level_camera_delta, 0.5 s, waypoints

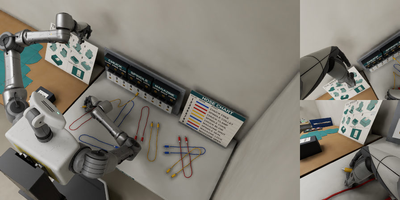R -322 1710 1021, -64 77 -10, -16 0 99, 11, tips 17 31 122, 18 71 123, 7 47 80, -11 43 71. L -276 1189 1152, 0 100 0, -52 0 -85, 11, tips 16 -31 122, 18 -70 124, 7 -47 80, -10 -44 72. Base. Camera 1715, 7 84 54, 100 -8 0

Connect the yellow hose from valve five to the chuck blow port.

R498505500500500500499t500500500i500500500m500500499r500500500 L501500500500500500499t500500500i500500500m500500500r500501499 B500500500
